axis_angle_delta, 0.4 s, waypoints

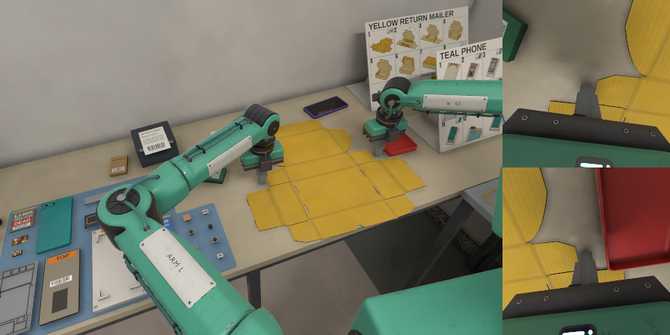R 664 -199 12, 0 0 -100, 9 -100 0, 0. L 634 174 12, 1 0 -100, 8 -100 0, 0. Base. Camera 15 308 687, 70 -12 -70, -20 -98 -3

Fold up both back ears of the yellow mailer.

right position: 0.0 0.8 0.3; rotation: 0.52 0.70 0.49 0.1
left position: 0.0 -0.8 0.2; rotation: -0.54 0.82 -0.21 0.2
base: 0.0 0.0 0.0
